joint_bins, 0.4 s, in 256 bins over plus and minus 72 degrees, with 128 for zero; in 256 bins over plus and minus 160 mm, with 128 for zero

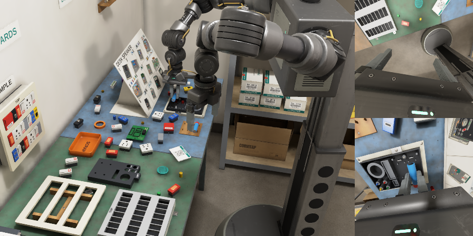R joints 81 39 -119 92 -56 -8 -116, 493 -326 64, 0 0 -100, 98 -21 0, 17. L joints 122 37 -123 135 -64 10 140, 400 254 326, 0 0 -100, -68 -74 0, 110. Torso joints 884. Base. Camera 488 1303 1045, 0 -83 -56, -100 -1 2

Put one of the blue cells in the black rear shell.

127 128 128 126 129 128 127 0 128 128 128 128 128 128 128 255 128 128 128 128
